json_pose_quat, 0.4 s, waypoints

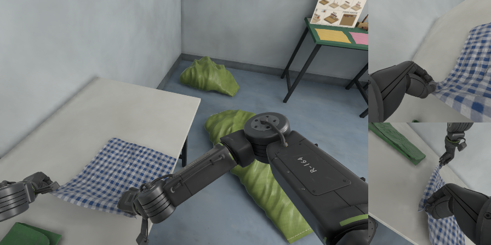R 265 158 885, 0 0 -100, 32 95 0, 0, tips 12 43 101, 18 48 106, 3 48 106, -11 40 102, -24 42 92. L 335 456 884, 3 2 -100, -80 -59 -4, 0, tips 14 -37 102, 17 -48 106, 4 -45 103, -11 -42 103, -23 -43 92. Base. Head 0 49. Camera 131 3 1459, 66 0 -75, 0 -100 0
{"right": {"position": [0.265, 0.158, 0.885], "rotation": [0.001, 0.160, 0.987, 0.002], "gripper": 0.000, "thumb": [0.012, 0.043, 0.101], "index": [0.018, 0.048, 0.106], "middle": [0.003, 0.048, 0.106], "ring": [-0.011, 0.040, 0.102], "little": [-0.024, 0.042, 0.092]}, "left": {"position": [0.335, 0.456, 0.884], "rotation": [0.018, -0.893, 0.450, -0.008], "gripper": 0.000, "thumb": [0.014, -0.037, 0.102], "index": [0.017, -0.048, 0.106], "middle": [0.004, -0.045, 0.103], "ring": [-0.011, -0.042, 0.103], "little": [-0.023, -0.043, 0.092]}, "base": [0.000, 0.000, 0.000], "head": [0.000, 0.850]}

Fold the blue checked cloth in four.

{"right": {"position": [0.241, 0.141, 0.884], "rotation": [0.000, 0.160, 0.987, 0.001], "thumb": [0.014, 0.047, 0.099], "index": [0.017, 0.037, 0.102], "middle": [0.004, 0.042, 0.104], "ring": [-0.011, 0.041, 0.102]}, "left": {"position": [0.311, 0.439, 0.883], "rotation": [0.017, -0.892, 0.451, -0.008], "thumb": [0.014, -0.045, 0.099], "index": [0.017, -0.039, 0.102], "middle": [0.004, -0.046, 0.104]}}
